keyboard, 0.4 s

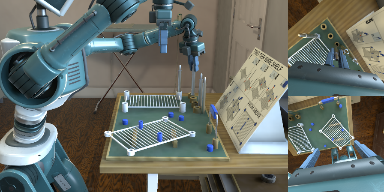R 62 209 1128, 0 100 0, 1 0 -100, 110. L 226 375 1483, 17 98 14, 65 -1 -76, 15. Base. Camera 573, 0 32 95, 100 0 0

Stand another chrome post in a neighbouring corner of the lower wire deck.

L> a42 f5 s52 x15
